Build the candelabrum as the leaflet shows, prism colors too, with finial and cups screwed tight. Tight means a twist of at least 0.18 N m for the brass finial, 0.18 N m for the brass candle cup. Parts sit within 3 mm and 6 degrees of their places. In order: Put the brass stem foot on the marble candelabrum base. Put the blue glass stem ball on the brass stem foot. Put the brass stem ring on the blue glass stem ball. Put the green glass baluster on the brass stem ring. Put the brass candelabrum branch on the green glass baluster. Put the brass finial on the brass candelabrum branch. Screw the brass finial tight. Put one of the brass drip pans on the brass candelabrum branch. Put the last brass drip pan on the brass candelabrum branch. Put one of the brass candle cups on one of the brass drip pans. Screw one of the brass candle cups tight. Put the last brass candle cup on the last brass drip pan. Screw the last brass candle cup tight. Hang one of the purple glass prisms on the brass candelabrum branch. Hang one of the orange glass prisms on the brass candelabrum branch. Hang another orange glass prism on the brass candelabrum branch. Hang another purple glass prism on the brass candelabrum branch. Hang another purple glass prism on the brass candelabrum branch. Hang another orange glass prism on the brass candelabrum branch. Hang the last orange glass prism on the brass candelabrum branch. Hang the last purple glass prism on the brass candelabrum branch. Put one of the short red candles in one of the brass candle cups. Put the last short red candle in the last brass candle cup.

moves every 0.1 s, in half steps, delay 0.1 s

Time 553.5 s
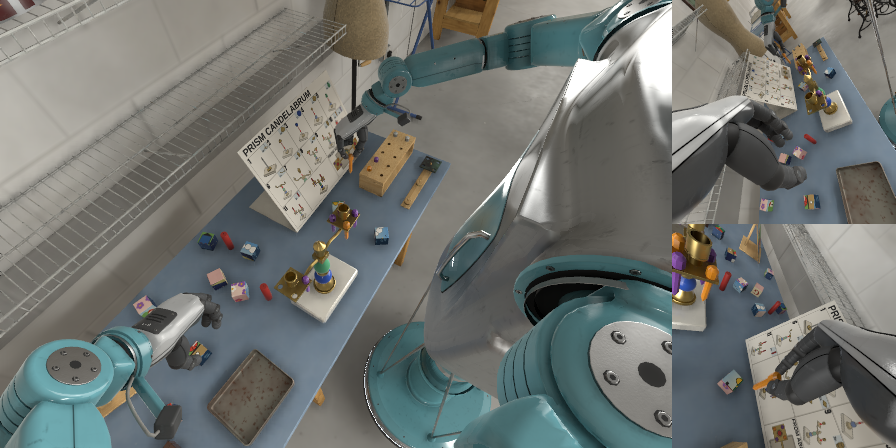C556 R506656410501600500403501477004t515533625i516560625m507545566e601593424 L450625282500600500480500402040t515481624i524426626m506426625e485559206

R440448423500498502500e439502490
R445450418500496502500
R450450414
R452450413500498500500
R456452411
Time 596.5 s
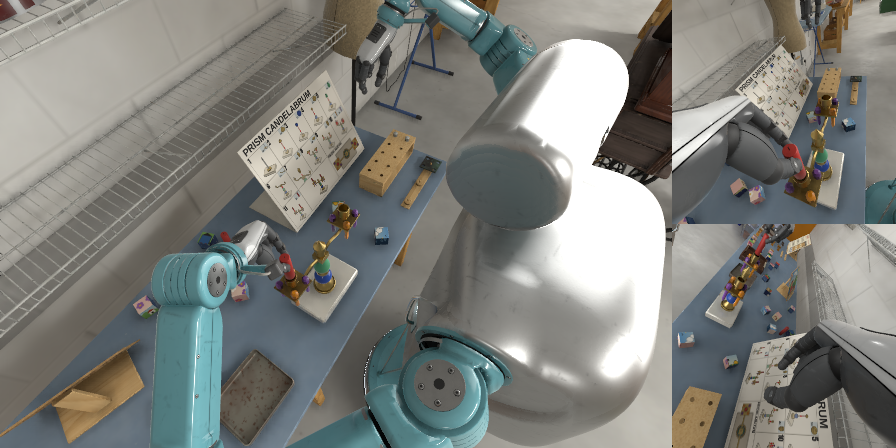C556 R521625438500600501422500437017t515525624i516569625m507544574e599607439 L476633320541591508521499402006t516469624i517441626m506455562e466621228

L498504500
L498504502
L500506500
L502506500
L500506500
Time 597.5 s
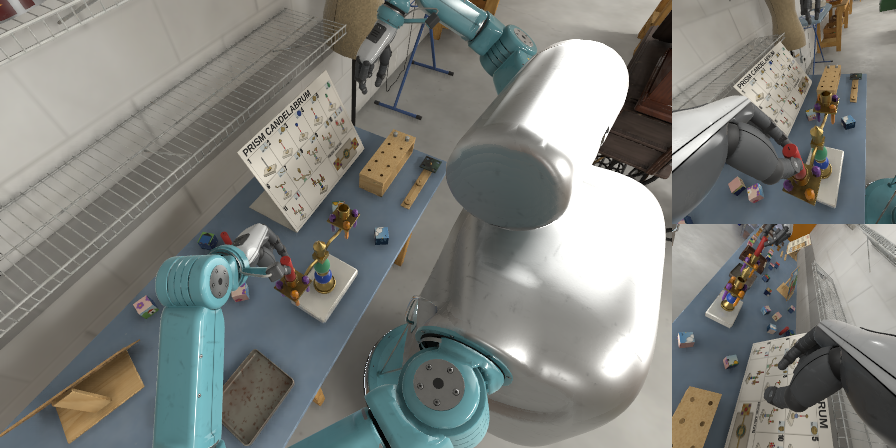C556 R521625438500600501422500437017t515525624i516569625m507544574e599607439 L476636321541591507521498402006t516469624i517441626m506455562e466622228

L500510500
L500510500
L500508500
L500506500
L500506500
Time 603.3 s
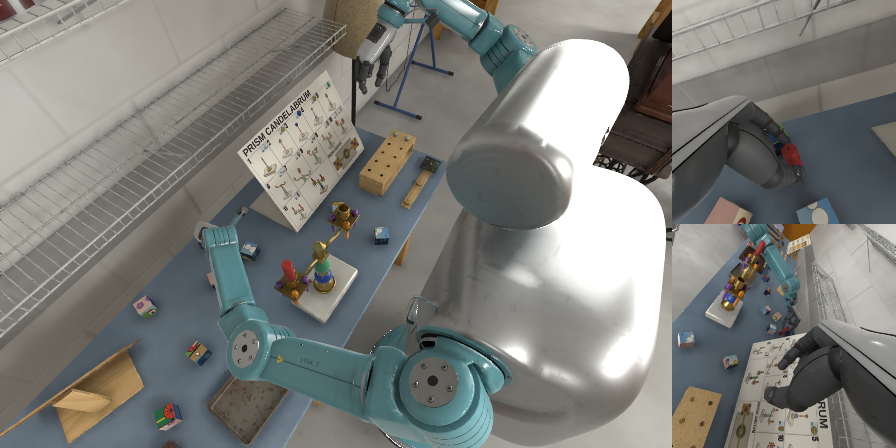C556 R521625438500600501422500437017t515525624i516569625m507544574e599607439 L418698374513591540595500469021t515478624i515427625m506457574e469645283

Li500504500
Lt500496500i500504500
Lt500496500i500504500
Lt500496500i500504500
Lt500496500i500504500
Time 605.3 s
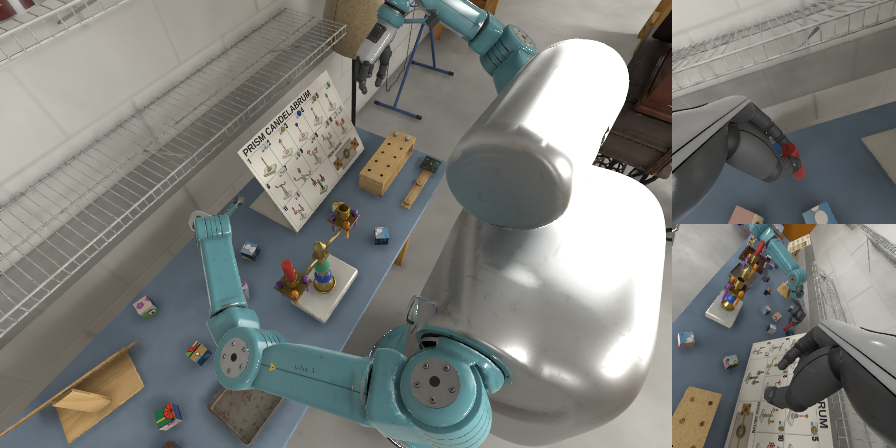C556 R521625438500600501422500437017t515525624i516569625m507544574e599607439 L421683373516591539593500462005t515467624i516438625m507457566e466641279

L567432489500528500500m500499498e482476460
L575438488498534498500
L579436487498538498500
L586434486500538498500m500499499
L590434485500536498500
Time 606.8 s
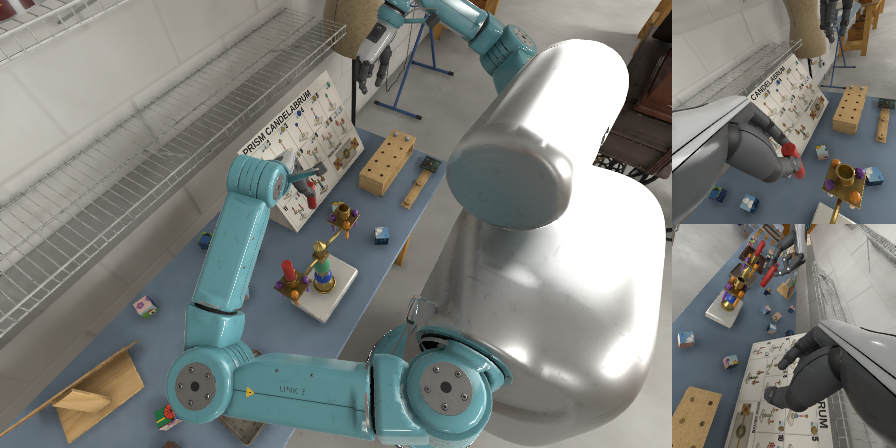C556 R521624438500600501422500437017t515525624i516569625m507544574e599607439 L487632363540591513531500405005t515467624i516438625m507455563e459621269

L548496494500518500500
L525514496
L511512498500502498500
hold
hold
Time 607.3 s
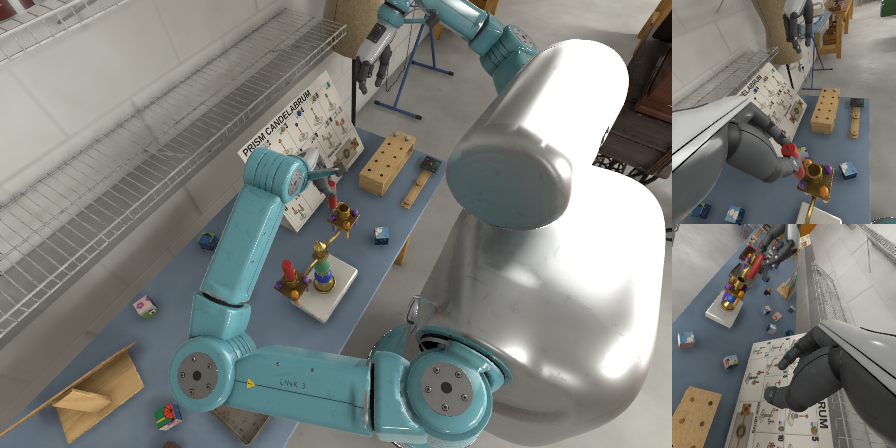C556 R521625438500600501422500437017t515525624i516569625m507544574e599607439 L497631361542591508521500402005t515467624i516438625m507455563e459621272

hold
L520502503
L535504506500500502500
L534510506
L520514503
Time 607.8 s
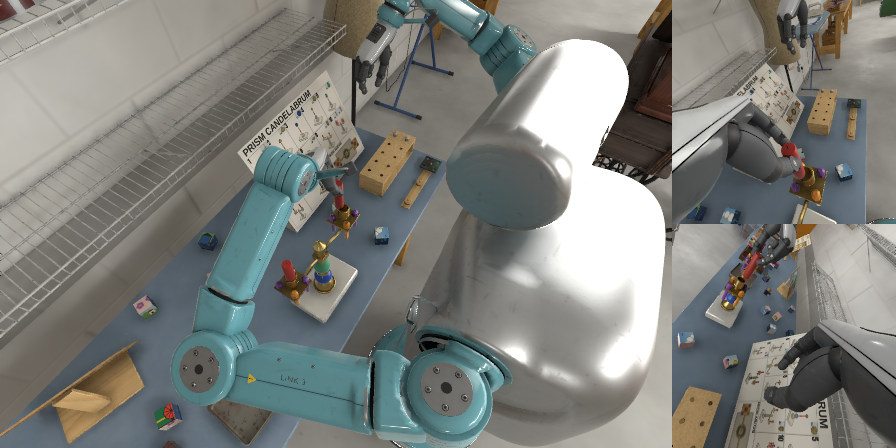C556 R521625438500600501422500437017t515525624i516569625m507544574e599607439 L501631362541591508521500402005t515467624i516438625m507455563e459621274

L510512502502500500500
hold
hold
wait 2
L498502500
L500506500500500498500
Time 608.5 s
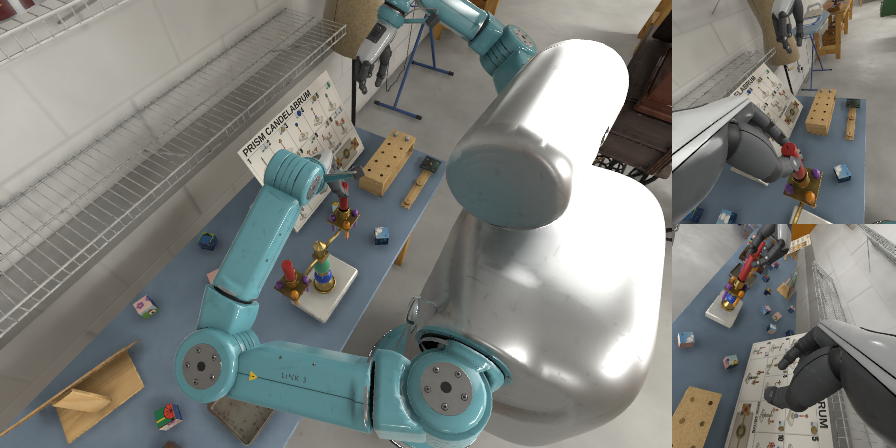C556 R521625438500600501422500437017t515525624i516569625m507544574e599607439 L503633362541591509521501402005t515467624i516438625m507455563e460622274

L500506500
L500506500
L500506500
L500506500
L500506500
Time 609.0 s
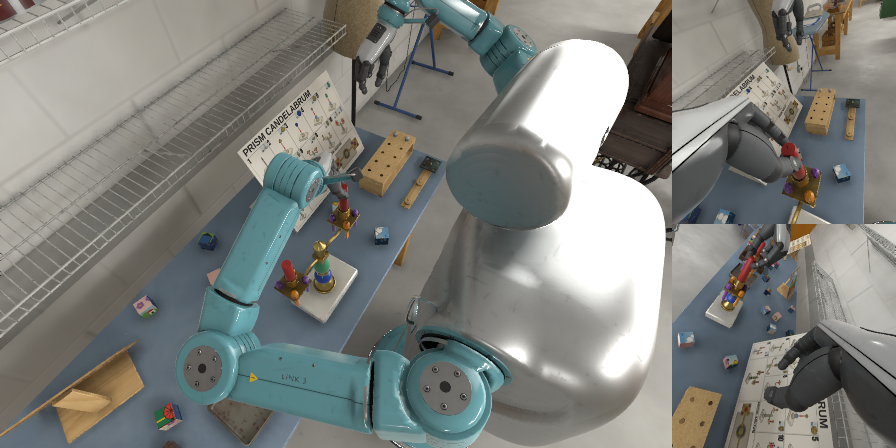C556 R521625438500600501422500437017t515525624i516569625m507544574e599607439 L503635362541591509521501402005t515467624i516438625m507455563e460623274

L500506500
L500508500
L500510500
L500512500
L500510500
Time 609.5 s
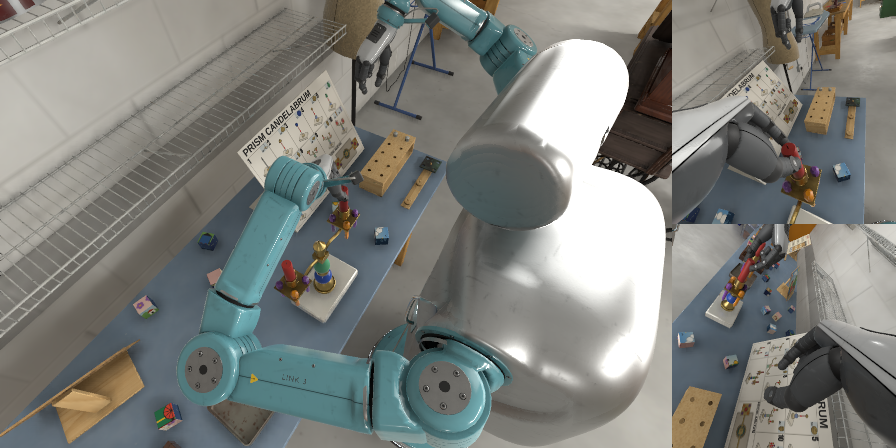C556 R521625438500600501422500437017t515525624i516569625m507544574e599607439 L503637362541591509521501402005t515467624i516438625m507455563e460624274

L500510500
L500508500
L500506500
hold
hold
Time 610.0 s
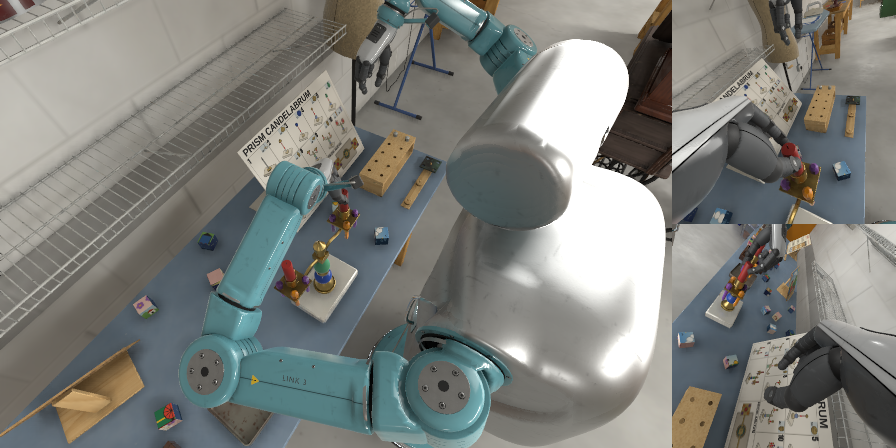C556 R521625438500600501422500437017t515525624i516569625m507544574e599607439 L503639362541591509521501402005t515467624i516438625m507455563e460626273

hold
Lt501493498i501506498
L498500500t500499500i500501500
Lt500501500i500499500
Lt500502500i500499500
Lt500502500i500498500
Lt500503500i500498500
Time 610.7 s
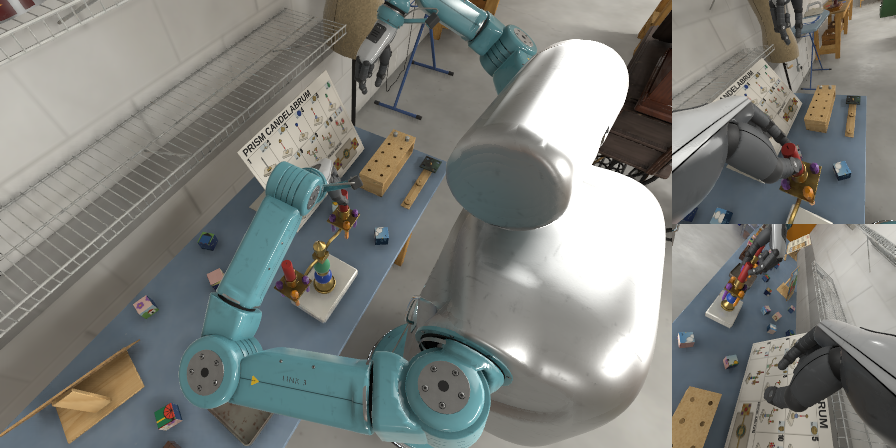C556 R521625438500600501422500437017t515525624i516569625m507544574e599607439 L503639362541591509521501402008t515469624i515436625m507455563e460626273

Lt500508500i500493500m500502503
Li500494500m500500506
Lm500500506
Lm499500506
Lm499501505
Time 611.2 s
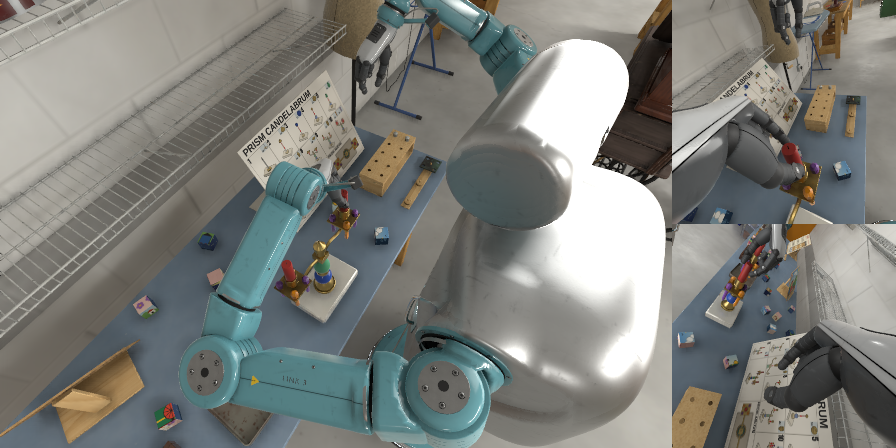C556 R521625438500600501422500437017t515525624i516569625m507544574e599607439 L503639362541591509521501402019t515477624i515430625m507455568e460626273

Lm500501504
L494486497m500500502
L483462495m500500502e494470497
L478448474
L480450436
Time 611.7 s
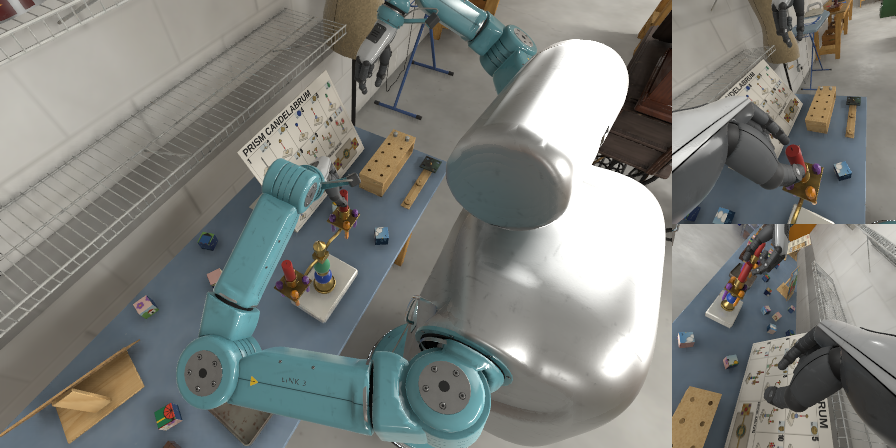C556 R521625438500600501422500437017t515525624i516569625m507544574e599607439 L501636362541591509521501402020t515478624i516429625m506456573e459623272

L486462404
L490474389
L495484386
L497490386
L497492398
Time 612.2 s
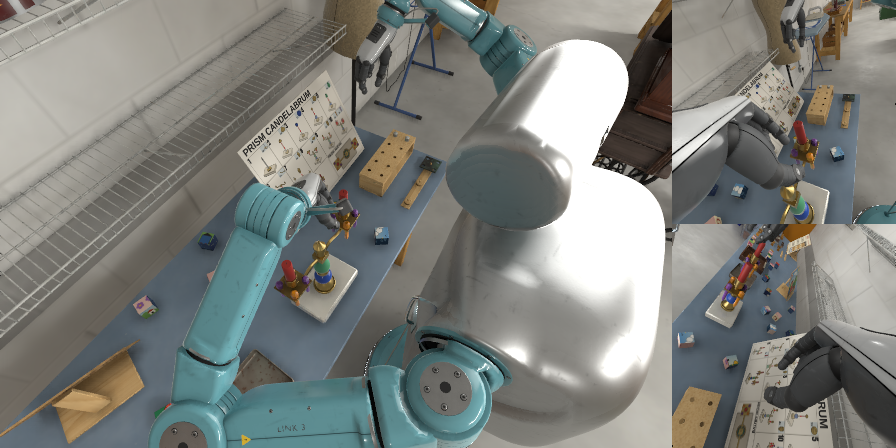C556 R521625438500600500422500437017t515525624i516569625m507544574e599608439 L498627339541591510521501402020t515478624i516429625m506457574e459620251

L497494420
L498496451
L499500480
hold
hold
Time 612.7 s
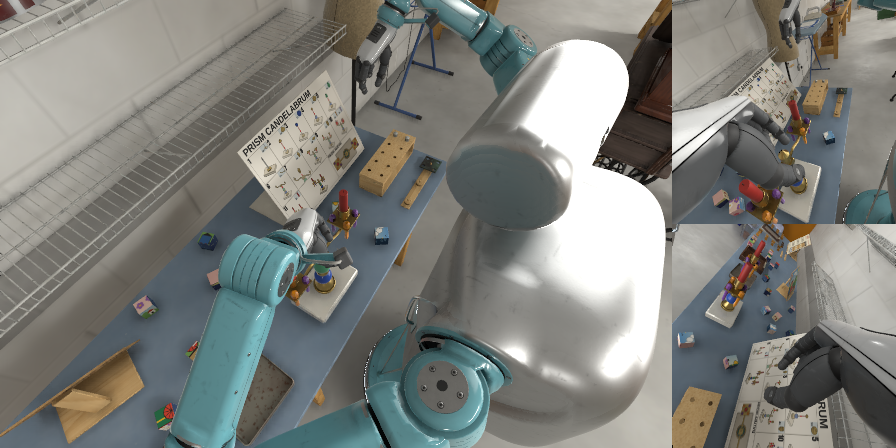C556 R521625438500600501422500437017t515525624i516569625m507544574e599608439 L498625321541591510521501402020t515478624i516429625m506457574e464619232

hold
hold
hold
hold
hold
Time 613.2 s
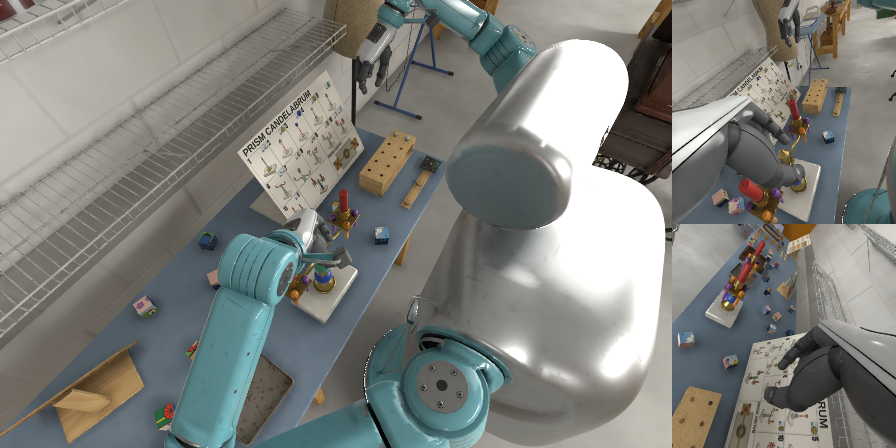C556 R521625438500600501422500437017t515525624i516569625m507544574e599607439 L497625321541591509521501402020t515478624i516429625m506457574e463619233

hold
hold
hold
hold
hold
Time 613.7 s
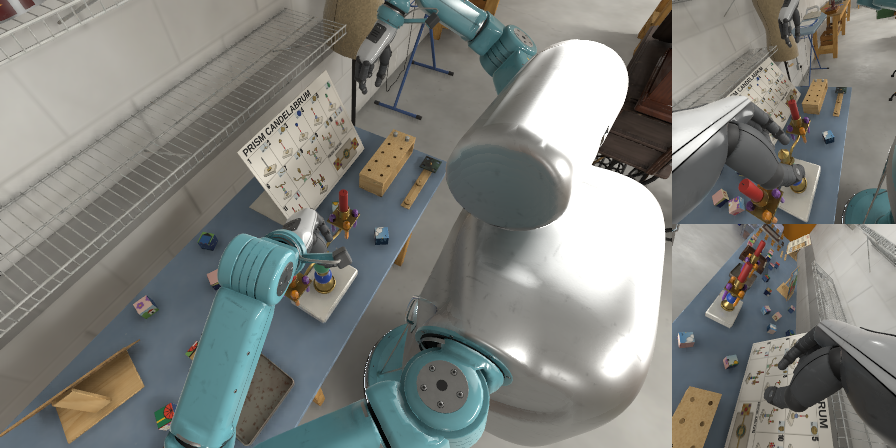C556 R521625438500600501422500437017t515525624i516569625m507544574e599607439 L497625321541591509521501402020t515478624i516429625m506457574e463619233

done
